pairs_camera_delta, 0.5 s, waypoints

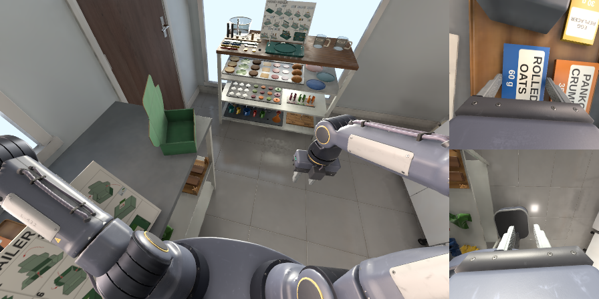R 255 97 587, 0 62 79, 99 12 -9, 40. L -693 386 563, -7 80 59, -97 -20 15, 93. Base. Head 8 52. Camera 704, 0 -62 -79

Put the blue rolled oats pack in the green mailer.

R: position x=+0 y=+0 z=+0 rotation rx=+0.0 ry=+0.0 rz=+0.0 | L: position x=+1 y=-17 z=-17 rotation rx=-0.1 ry=+0.0 rz=+0.0 grip=-2 | base forward=+0 left=+0 turn_left=+0.0 | head pan=-0.1 tilt=-0.1
